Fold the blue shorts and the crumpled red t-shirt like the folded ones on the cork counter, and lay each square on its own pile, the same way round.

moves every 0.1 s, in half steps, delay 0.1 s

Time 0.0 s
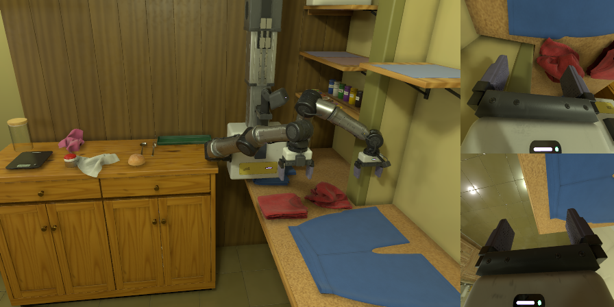C522 R566635534500600500599500513094e528625597 L665668604500600500401500487094e595590631

hold
R500494500 L500494500
R500482500e500482500 L500482500e500482500
R500466500e500468500 L500466500e500468500
R501452498e502460501 L500454500e499458502
R501446498e502454501 L500446500e498454503
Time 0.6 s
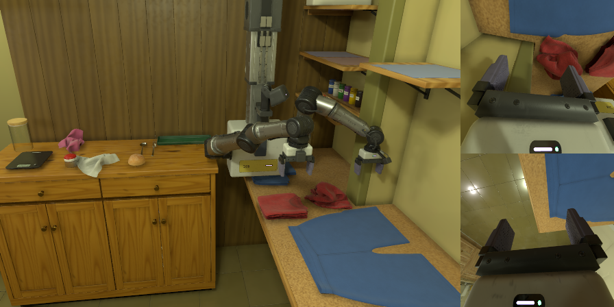C522 R566630534500600500599500513094e528621597 L665662604500600500401500487094e595586631

R501448498e502454501 L500448500e499454502
R501452498e500454500 L500454500e500456500
R501456498e500456500 L500458500e500456500
R501464498e498458499 L500466500e504458498
R501480498e497472498 L500480500e504472498
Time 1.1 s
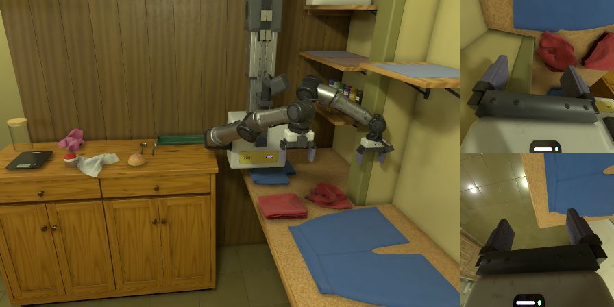C522 R566617534501600499599500513094e528608598 L665649604500600500401500487094e594573631

hold
hold
L500500500
hold
hold
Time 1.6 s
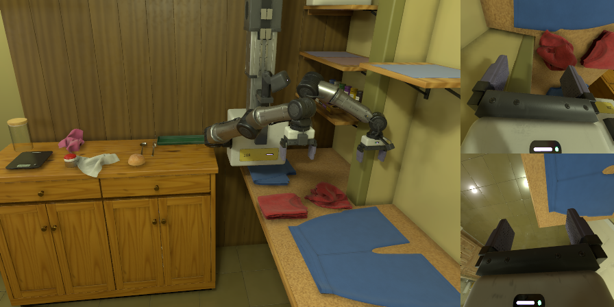C522 R566615534500600500599500513094e528605597 L665648604500600500401500487094e595570631

B500497500
B500489500
B500478500
B500467500
B500457500
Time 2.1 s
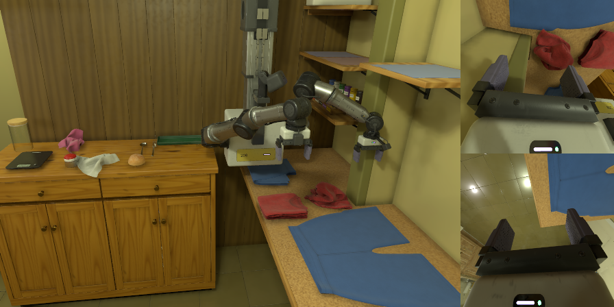C522 R560615533500600500599500513094e523605597 L660648604500600500401500487094e590570630

B500449500
B500443500
B500438500
B500435500
B500433500
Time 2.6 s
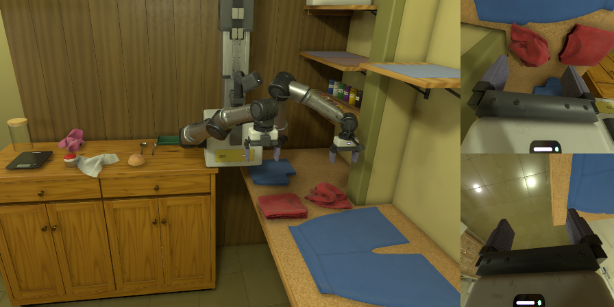C522 R530615529500600500599500513094e495605593 L629648600500600500401500487094e562570627

B500434500
R500500500 B500436500
B500441500
B500447500
B500455500
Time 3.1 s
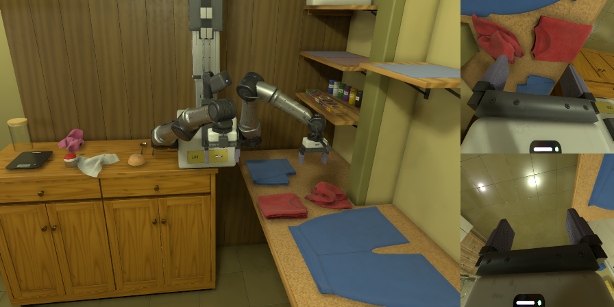C522 R495615525500600500599500513094e460605588 L595648595500600500401500487094e527570622

B500464500
B500474500
B500485500
hold
hold
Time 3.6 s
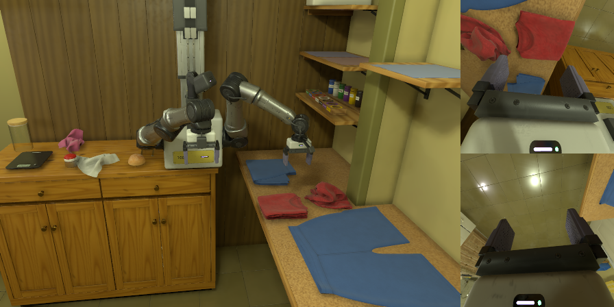C522 R480615523500600500599500513094e443605586 L580648593500600500401500487094e510570620

hold
hold
hold
hold
L500500500500502500500
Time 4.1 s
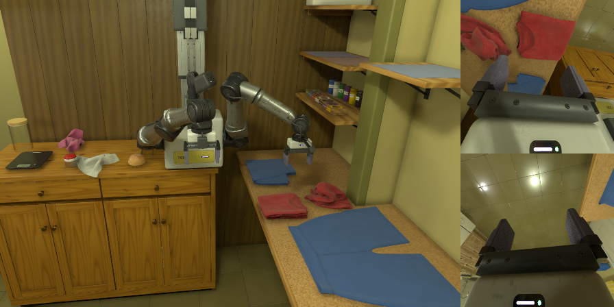C522 R481615523500600500599500513094e443605586 L580648593500600500401500487094e510570620

L502502501500504500500
L503506500500508500500e502504494
L503508500502512501500e503508490
L504508501502516501500e504508488
L507510500500520503500e507508487
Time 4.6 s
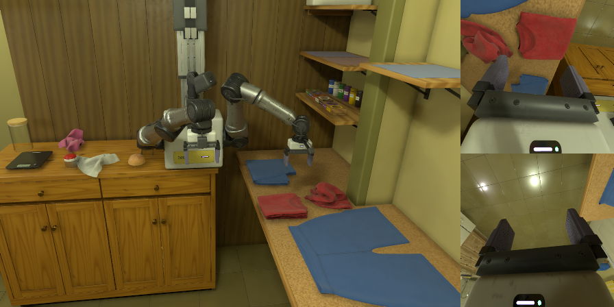C522 R481615523500600500599500513094e443605586 L581649593500600501400500495094e510571619

L507514500500526503500e509510484
Re504504501 L507516500500528503500e507514483
L509518501500532503500e508516481
L510518503502536504500e510518480
L512520504502538504500e511518478
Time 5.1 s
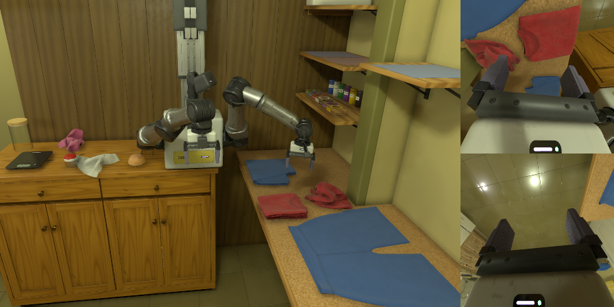C522 R481615523500600500599500513094e443605586 L583654594497600502403496525094e513575613

L512522501500540503500e512520477
L513524502499544504500e510522475
L514526505499546504500e511524474
L514526505499548504500e511526474
L515526503499552504500e514528473
